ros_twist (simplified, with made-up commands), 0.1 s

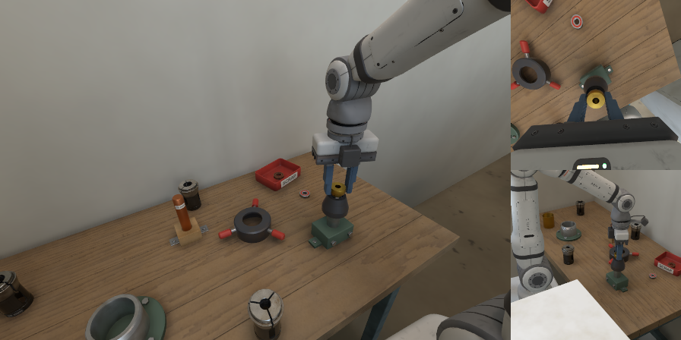R 388 -27 150, -1 0 -100, -37 -93 1, 33. Base. Camera 67 271 468, 79 -28 -54, -38 -92 -7

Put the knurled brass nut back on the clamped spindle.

twist: {linear: {x: 0.002, y: -0.001, z: -0.018}, angular: {x: 0.00, y: 0.00, z: 0.00}}
gripper: {position: 0.000}
cmd_vel: {linear: {x: 0.000, y: 0.000}, angular: {z: 0.00}}
